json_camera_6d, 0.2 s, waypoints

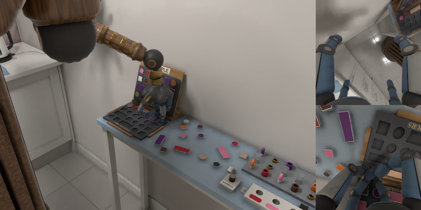R 12 57 1216, 11 83 54, -31 -49 81, 7, tips 0 -8 178, 34 0 132, 0 19 178, 17 0 149. L -385 -356 1328, 0 86 51, 89 24 -40, 195, tips 0 110 179, 110 0 179, 0 -110 179, -110 0 179. Base. Camera 709, 0 -86 -52
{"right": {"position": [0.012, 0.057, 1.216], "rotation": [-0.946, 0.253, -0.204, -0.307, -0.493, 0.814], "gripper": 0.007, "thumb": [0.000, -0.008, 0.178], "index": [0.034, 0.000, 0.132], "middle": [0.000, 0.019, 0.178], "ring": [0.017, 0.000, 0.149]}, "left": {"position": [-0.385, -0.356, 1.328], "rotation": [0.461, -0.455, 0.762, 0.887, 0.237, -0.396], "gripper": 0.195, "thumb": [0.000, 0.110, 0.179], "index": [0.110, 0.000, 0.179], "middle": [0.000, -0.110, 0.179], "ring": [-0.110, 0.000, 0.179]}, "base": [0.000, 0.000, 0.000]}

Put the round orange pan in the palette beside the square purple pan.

{"right": {"position": [0.011, 0.060, 1.218], "rotation": [-0.946, 0.252, -0.203, -0.306, -0.493, 0.815], "gripper": 0.000, "thumb": [0.000, -0.003, 0.175], "index": [0.035, 0.000, 0.132], "middle": [0.000, 0.012, 0.176], "ring": [0.017, 0.000, 0.149]}, "left": {"position": [-0.385, -0.356, 1.328], "rotation": [0.461, -0.456, 0.762, 0.888, 0.238, -0.395], "gripper": 0.195, "thumb": [0.000, 0.110, 0.179], "index": [0.110, 0.000, 0.179], "middle": [0.000, -0.110, 0.179], "ring": [-0.110, 0.000, 0.179]}, "base": [0.000, 0.000, 0.000]}
